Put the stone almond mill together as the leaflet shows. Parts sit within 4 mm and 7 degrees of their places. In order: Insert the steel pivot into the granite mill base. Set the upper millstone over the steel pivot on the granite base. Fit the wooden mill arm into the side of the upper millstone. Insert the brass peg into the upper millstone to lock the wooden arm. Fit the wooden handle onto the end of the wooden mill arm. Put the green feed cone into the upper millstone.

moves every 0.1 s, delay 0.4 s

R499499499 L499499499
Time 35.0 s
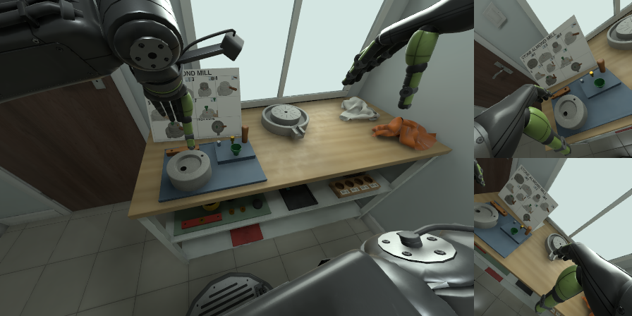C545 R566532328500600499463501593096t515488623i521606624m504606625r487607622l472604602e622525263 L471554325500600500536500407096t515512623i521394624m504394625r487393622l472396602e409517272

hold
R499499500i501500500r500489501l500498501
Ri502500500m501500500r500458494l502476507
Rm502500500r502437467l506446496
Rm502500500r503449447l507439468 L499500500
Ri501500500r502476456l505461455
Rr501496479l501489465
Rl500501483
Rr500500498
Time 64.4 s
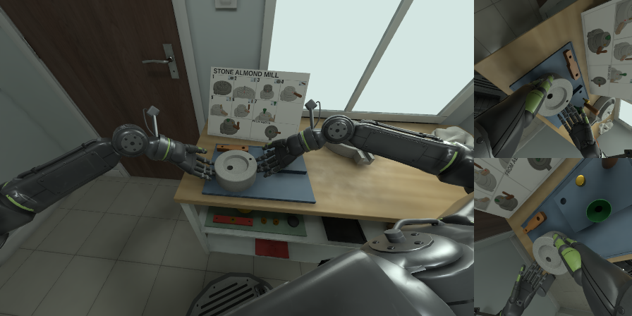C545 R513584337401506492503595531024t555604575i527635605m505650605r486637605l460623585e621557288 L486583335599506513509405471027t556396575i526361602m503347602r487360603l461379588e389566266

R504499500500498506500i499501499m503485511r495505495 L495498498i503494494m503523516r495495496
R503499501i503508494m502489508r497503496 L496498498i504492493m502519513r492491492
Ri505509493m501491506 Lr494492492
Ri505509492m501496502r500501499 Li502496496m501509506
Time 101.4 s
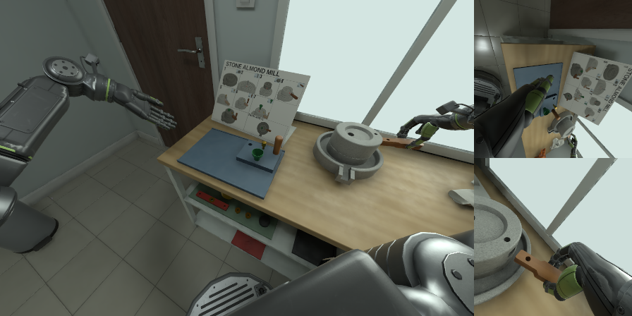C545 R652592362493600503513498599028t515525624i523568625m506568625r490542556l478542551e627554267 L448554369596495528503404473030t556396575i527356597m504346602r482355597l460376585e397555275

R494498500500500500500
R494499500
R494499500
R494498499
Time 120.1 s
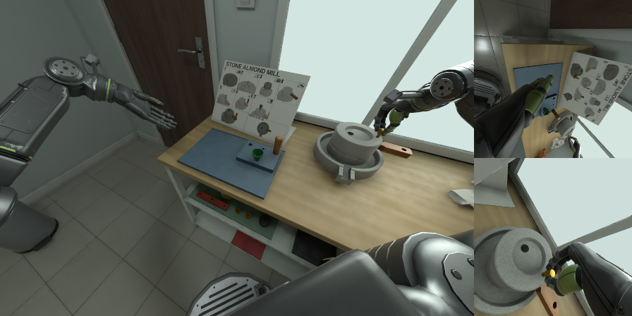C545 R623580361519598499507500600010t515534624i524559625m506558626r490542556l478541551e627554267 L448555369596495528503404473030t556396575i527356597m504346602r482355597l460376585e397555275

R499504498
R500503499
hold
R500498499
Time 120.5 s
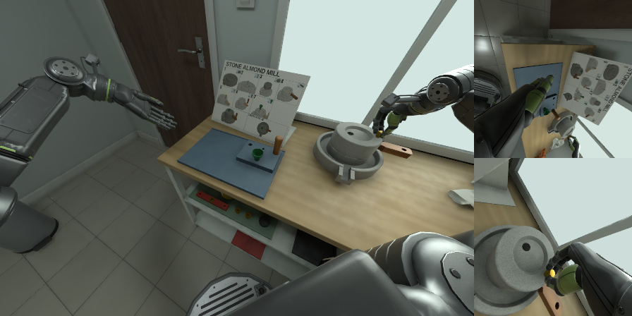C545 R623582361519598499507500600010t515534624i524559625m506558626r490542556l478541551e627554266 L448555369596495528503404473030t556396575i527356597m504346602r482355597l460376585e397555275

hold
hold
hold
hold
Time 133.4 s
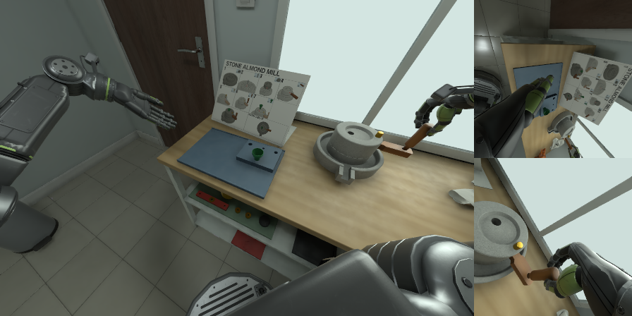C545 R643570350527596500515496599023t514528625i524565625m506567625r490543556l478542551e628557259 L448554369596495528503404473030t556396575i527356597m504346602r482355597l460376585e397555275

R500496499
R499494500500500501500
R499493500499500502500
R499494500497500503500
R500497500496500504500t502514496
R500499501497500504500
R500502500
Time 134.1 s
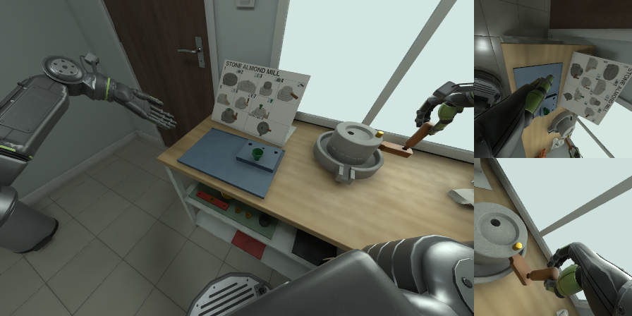C545 R643569350526597500516496599023t514528625i524565625m506567625r490543556l478542551e628556259 L448554369596495528503404473030t556396575i527356597m504346602r482355597l460376585e397555275

R499504499
R499504499
R499503499
R499504499
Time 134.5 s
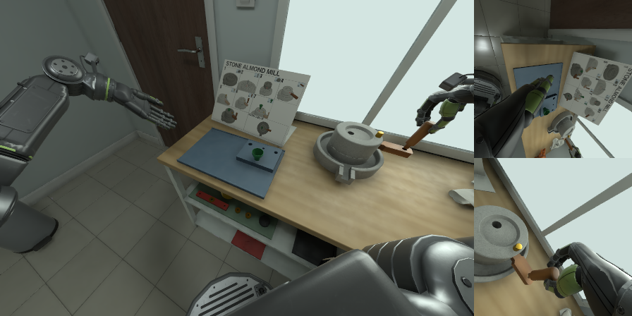C545 R643568351521598495516502599023t515528625i524565625m506566625r490543556l478542551e628555263 L448554369596495528503404473030t556396575i527356597m504346602r482355597l460376585e397555275

R499499499
R500498499
hold
hold
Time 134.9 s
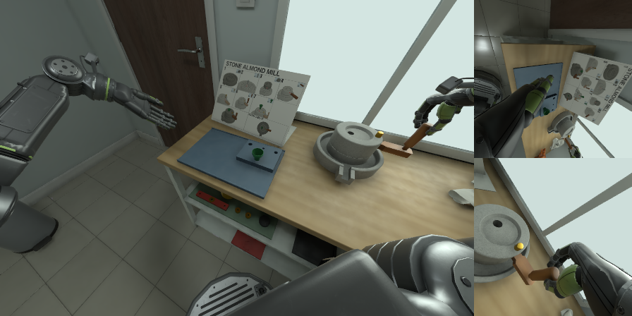C545 R643570351521598496516501599023t515528625i524565625m506566625r490543556l478542551e628556262 L448554369596495528503404473030t556396575i527356597m504346602r482355597l460376585e397555275

hold
hold
hold
hold
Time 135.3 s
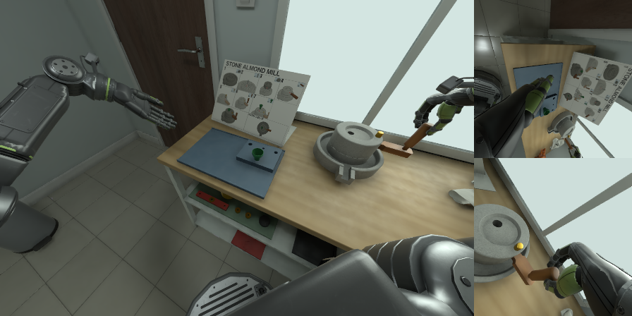C545 R643570351521598495516502599023t515528625i524565625m506566625r490543556l478542551e628555262 L448554369596495528503404474030t556396575i527356597m504346602r482355597l460376585e397555275

hold
R499498499
R499496499
R499494499
R499493499501500499500
R499494498503500497500
R499497498503500496500
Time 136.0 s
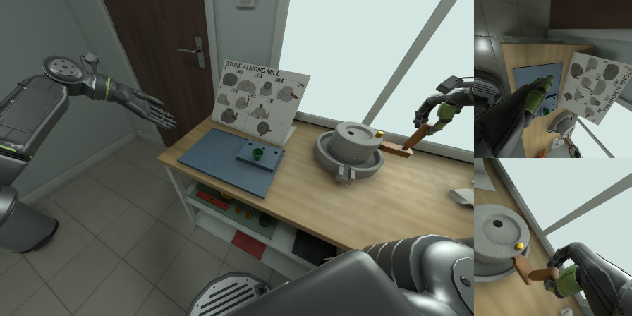C545 R643570351521598495516502599023t515528625i524565625m506566625r490543556l478542551e628555262 L448554369596495528503404473030t556396575i527356597m504346602r482355597l460376585e397555275

R499501498502500497500
R499503498
R499504499
R499504499
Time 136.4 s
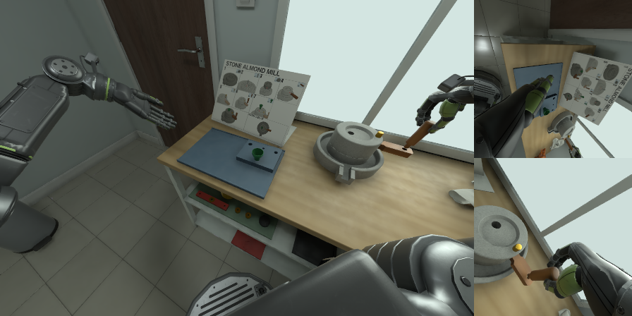C545 R643568351523597498516499599023t515528625i524565625m506566625r490543556l478542551e628555262 L448554369596495528503404473030t556396575i527356597m504346602r482355597l460376585e397555275

R499504499
R499504499
R499504499
R499503499
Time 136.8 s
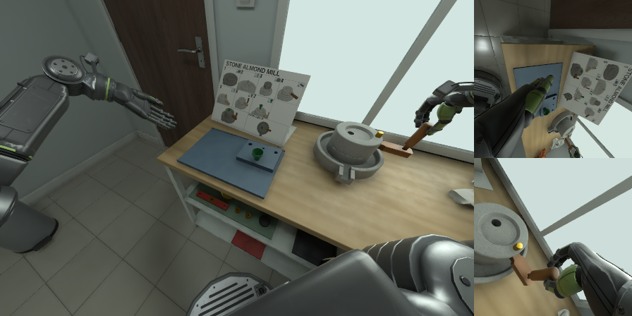C545 R642570351525597499516497599023t515528625i524565625m506566625r490543556l478542551e628556260 L448554369596495528503404473030t556396575i527356597m504346602r482355597l460376585e397555275

R499503499
R499504499
R499504499
R499503499
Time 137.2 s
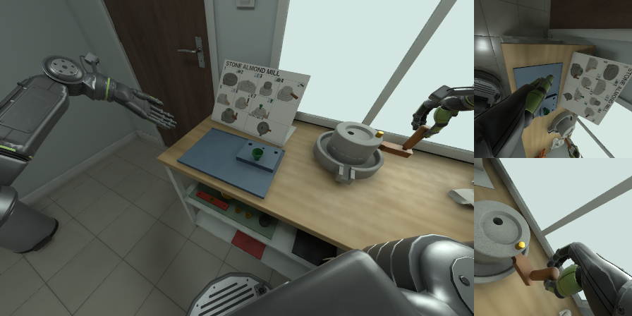C545 R642572351525597499516497599023t515528625i524565625m506566625r490543556l478542551e628556259 L448554369596495528503404473030t556396575i527356597m504346602r482355597l460376585e397555275

R499502499
hold
hold
R500499499
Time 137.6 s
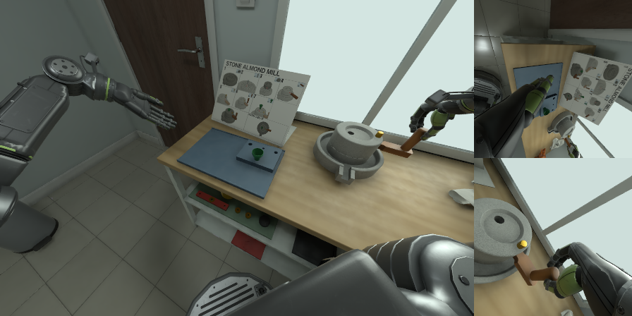C545 R642574351525597498516498599023t515528625i524565625m506566625r490543556l478542551e628556258 L448554369596495528503404473030t556396575i527356597m504346602r482355597l460376585e397555275

hold
hold
hold
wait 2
R499499500t500507498i499497499m500496498
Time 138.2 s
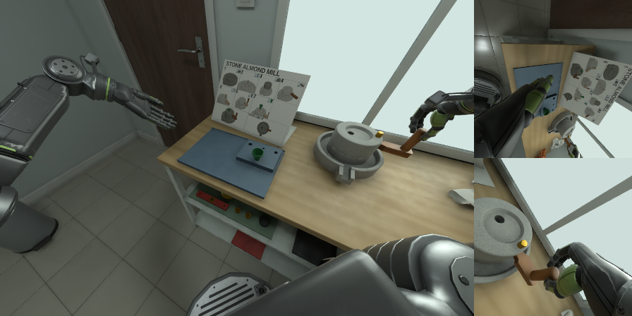C545 R642574351525597499516497599023t515528625i524565625m506566625r490543556l478542551e628556258 L448554369596495528503404473030t556396575i527356597m504346602r482355597l460376585e397555275

Rt501500500i500499500m500499500
Rt500498500i500502500m500502500
Rt500496500i500505500m500504500
Rt500490500i500512500m500511500r500499502l500499501
Rt500484500i500516501m500517500r500496503l501498505
Rt500487500i500512500m500512500r500499505l500499503
Rt500493500r500499503l501498505
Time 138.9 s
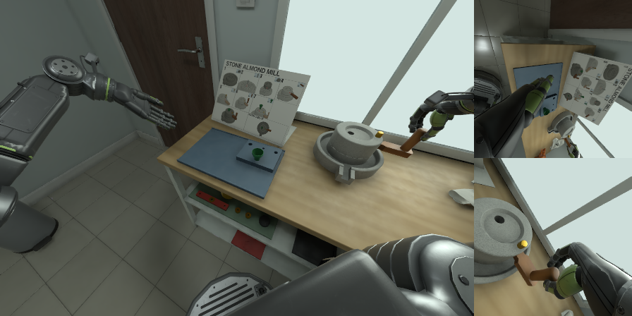C545 R642575351525597498516498599026t515526625i524566625m506568625r490543556l478542551e628556258 L448554369596495528503404473030t556396575i527356597m504346602r482355597l460376585e397555275

Rr500501505l500499504
Ri500501500
hold
Rr500500502l501500501
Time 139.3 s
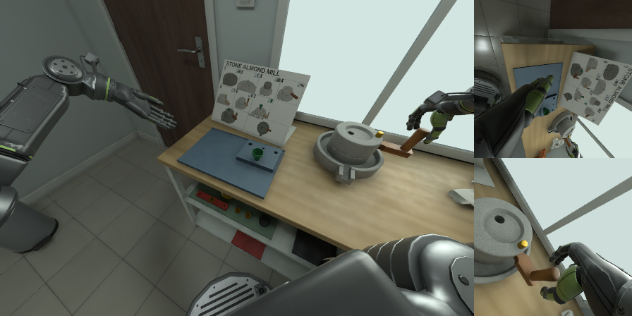C545 R642575351525597498516498599056t515511625i524582625m506583625r490541560l478541555e628556258 L448554369596495528503404473030t556396575i527356597m504346602r482355597l460376585e397555275

R499491499
R499479499
R493474499500498500500r500499501l500500501
R481477499500495500500
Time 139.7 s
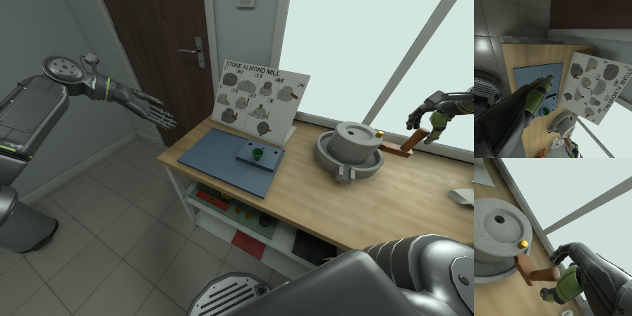C545 R642575351525597498516498599058t515510625i524583625m506583625r490541564l478539558e628556258 L448554369596495528503404473030t556396575i527356597m504346602r482355597l460376585e397555275

R468487501500490500500
R456499502500487499500
R449507502500485499500
R447509501500484500500
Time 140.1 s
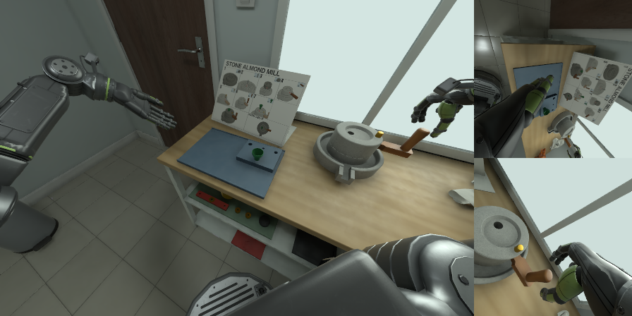C545 R640567351525597499513497599058t515510625i524583625m506583625r490541566l479539560e628555260 L448554369596495528503404473030t556396575i527356597m504346602r482355597l460376585e397555275

R448509501500484501500e499502504
R448510502499484500500e499503508
R448510502500484500500e498502511
R448510502500485500500
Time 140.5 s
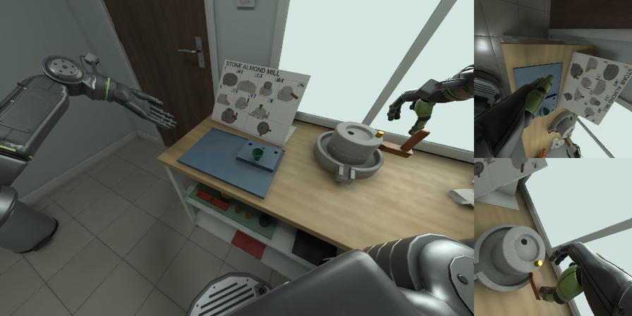C545 R621567352526597504493498600058t515510625i524583625m506583625r490540566l479539560e628555261 L448554369596495528503404473030t556396575i527356597m504346602r482355597l460376585e397555275

R448510502500485500500
R448510502500484500500
R448510502500484501500
R449510502500485501500
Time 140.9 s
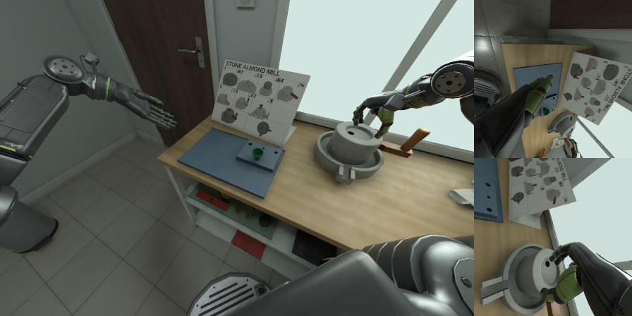C545 R598572353524597510470498595058t515510625i524583625m506583625r490540566l479539560e628556264 L448554369596495528503404473030t556396575i527356597m504346602r482355597l460376585e397555275

R449511502500485500500
R448511501500484500500
R448511501500484500500
R449512502500484500500
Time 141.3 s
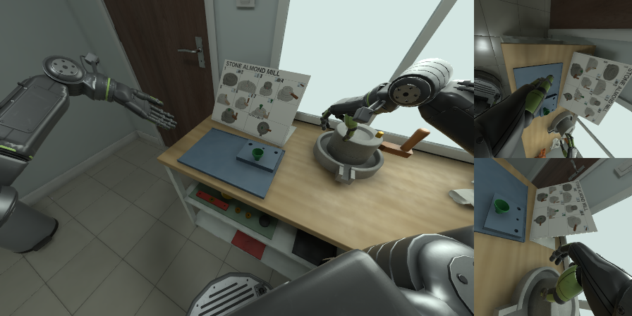C545 R578577354522597514451498587058t515510625i524583625m506583625r490540566l479539560e626554272 L448554369596495528503404473030t556396575i527356597m504346602r482355597l460376585e397555275

R450512502500485500500
R451512502500485500500
R453512501500486500500
R458511501500488500500e481499527
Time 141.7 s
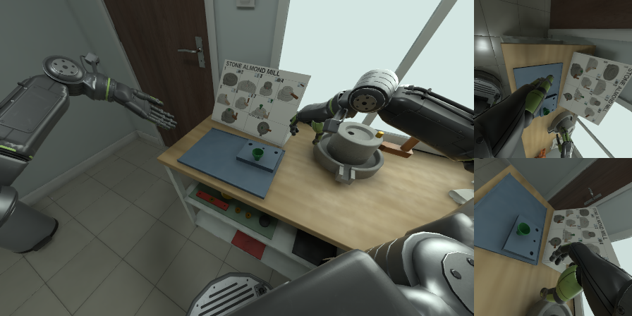C545 R553583355518597519430499571058t515510625i524583625m506583625r490540566l479539560e622552284 L448554369596495528503404474030t556396575i527356597m504346602r482355597l460376585e397555275

R464510501501489500500e482499522
R471509501501491500500e484500518
R478509500500493500500
R483508499500495500500
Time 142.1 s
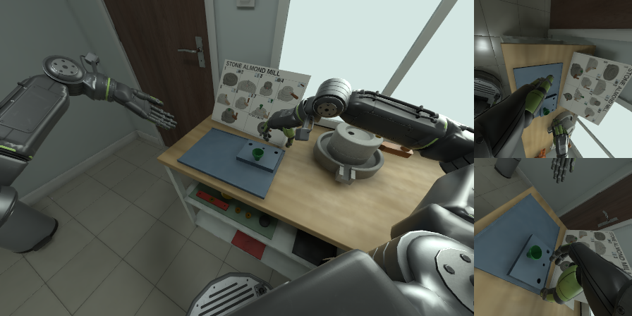C545 R532589356514597522416500554058t515510625i524583625m506583625r490540566l479539560e614553299 L448554369596495528503404474030t556396575i527356597m504346602r482355597l460376585e398555275

R490506499500497500500
R496502499
hold
hold
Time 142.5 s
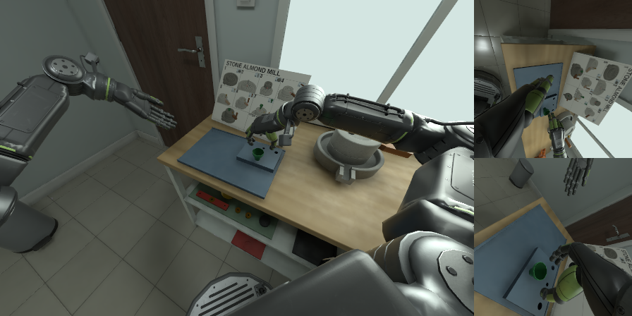C545 R521593357511597523410500543058t515510625i524583625m506583625r490540566l479539560e608553307 L448554369596495528503404474030t556396575i527356597m504346602r482355597l460376585e398555274

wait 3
R500505499t501503500i500498500m500498500
R501511498t501513499i499493500m500494499r500500498l500500498
R501514498t501505499i500497500m500497499r499500500l500500499
R500514499t501515498i499492500m500492499r500500498l500500498
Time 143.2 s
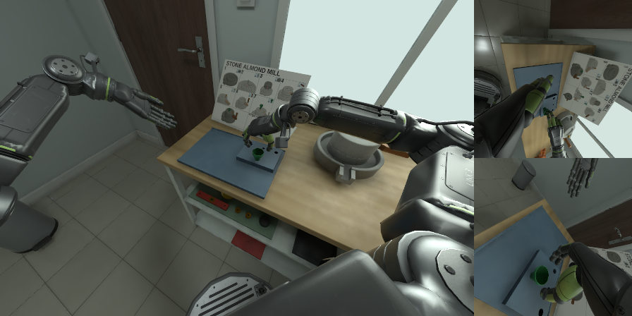C545 R519595357510597524409500541058t515510625i524583625m506583625r490540566l479539560e606553309 L448554369596495528503404473030t556396575i527356597m504346602r482355597l460376585e398555275

R499512499t499495500i500502500m500501501r500500501l500500501
R499508499
R500504499t499490501
R500501499t500496500r500500501
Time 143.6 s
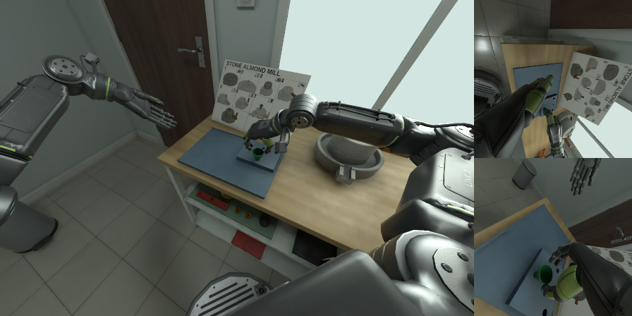C545 R519598357511597524409500541047t515517624i524579625m506580625r490540565l479539559e607554308 L448554369596495528503404474030t556396575i527356597m504346602r482355597l460376585e398555275

hold
hold
Rt500506500i500495500m500495500
hold
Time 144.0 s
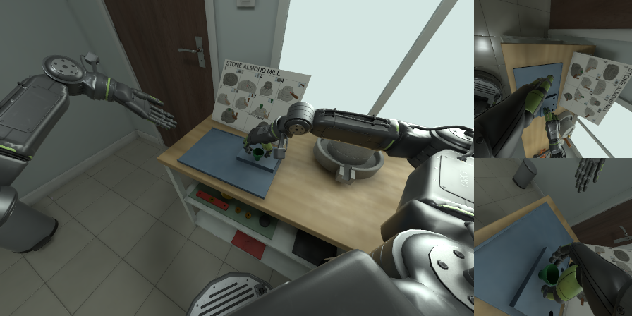C545 R519603357510597523409500541050t515515624i523580625m506580625r490540566l478539560e607556308 L448554369596495528503404474030t556396575i527356597m504346602r482355597l460376585e398555275

Ri500495500m500495500
Rt500504500i500495500m500495500
Rt500504500i500495500m500495500
Rt500499500i500495500m500499500
